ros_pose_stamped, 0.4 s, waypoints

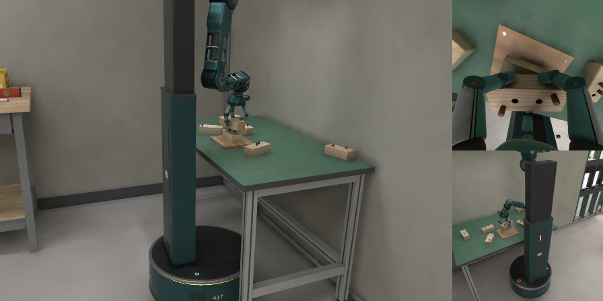R 223 193 108, -3 -1 -100, -6 -100 1, 58, tips 0 -33 150, 25 14 149, -44 25 153. Base. Camera -498 -1733 598, 32 90 -30, 95 -32 3
pose: {position: {x: 0.2225, y: 0.1931, z: 0.1082}, orientation: {x: 0.999, y: -0.028, z: -0.015, w: 0.006}}
gripper: {position: 0.0584}
thumb: {thumb_x: 0.0000, thumb_y: -0.0326, thumb_z: 0.1496}
index: {index_x: 0.0250, index_y: 0.0145, index_z: 0.1492}
middle: {middle_x: -0.0441, middle_y: 0.0255, middle_z: 0.1526}
base: {forward: 0.0000, left: 0.0000, turn_left: 0.000}

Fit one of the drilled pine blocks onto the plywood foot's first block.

pose: {position: {x: 0.2226, y: 0.1929, z: 0.1014}, orientation: {x: 0.999, y: -0.027, z: -0.015, w: 0.007}}
gripper: {position: 0.0436}
thumb: {thumb_x: 0.0000, thumb_y: -0.0225, thumb_z: 0.1460}
index: {index_x: 0.0053, index_y: 0.0030, index_z: 0.1398}
middle: {middle_x: -0.0060, middle_y: 0.0037, middle_z: 0.1393}
base: {forward: 0.0002, left: 0.0000, turn_left: 0.000}
